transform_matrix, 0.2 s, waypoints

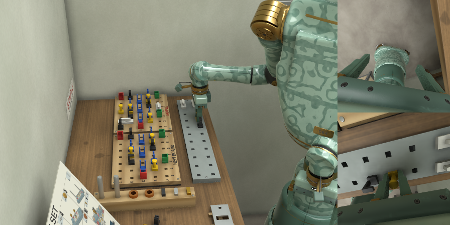R -36 -517 834, 0 0 -100, -81 -59 0, 21. L 345 43 899, 0 0 -100, 0 -100 0, 110. Base. Camera 1315 165 1774, -73 -45 -52, -52 85 0
right matrix: 0.593 -0.805 -0.002 -0.036 -0.805 -0.593 0.004 -0.517 -0.005 -0.001 -1.000 0.834; gripper: 0.021
left matrix: 1.000 0.000 -0.001 0.345 0.000 -1.000 0.000 0.043 -0.001 0.000 -1.000 0.899; gripper: 0.110
base: 0.000 0.000 0.000

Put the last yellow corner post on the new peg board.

right matrix: 0.593 -0.805 -0.002 -0.036 -0.805 -0.593 0.003 -0.517 -0.004 0.000 -1.000 0.840; gripper: 0.000
left matrix: 1.000 0.000 0.000 0.346 0.000 -1.000 0.000 0.042 0.000 0.000 -1.000 0.899
